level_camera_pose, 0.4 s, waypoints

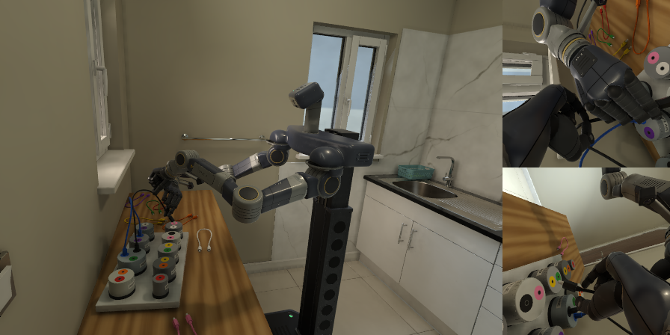R -309 494 1052, -23 78 -58, 61 -35 -71, 8, tips 15 30 124, 15 62 125, 6 44 74, -10 40 66, -22 39 59. L -369 414 1048, -60 77 -23, 35 0 -94, 0, tips 17 -40 107, 19 -53 109, 7 -45 63, -10 -43 56, -22 -42 51. Base. Camera 1504, 2 26 97, 100 -6 0
R423624513477578442561465429008t500500500i500500500m500500500r500500500l500500500 L408604512440577477535500406000t500500500i500500500m500500500r500500500l500500500 B500500500

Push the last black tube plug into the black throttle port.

R423624513477578442561465429000t500505500i501492500 L408604512440576477535500406001t504475480i506525479
